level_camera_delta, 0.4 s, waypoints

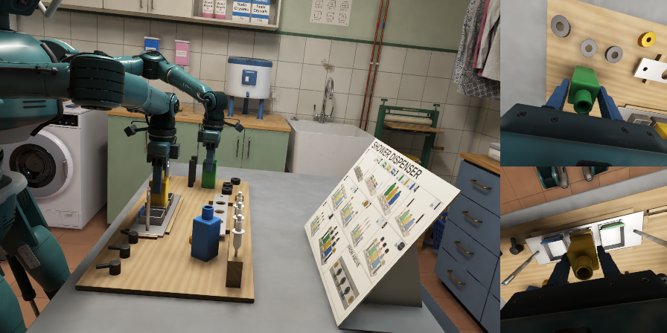R -202 334 971, -1 100 0, -2 0 100, 49. L -96 343 1233, 0 100 0, 0 0 -100, 52. Base. Camera 426, 3 26 97, 99 -10 0

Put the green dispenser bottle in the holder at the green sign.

R500500500500501499509 L500499500501501499481 B500500500
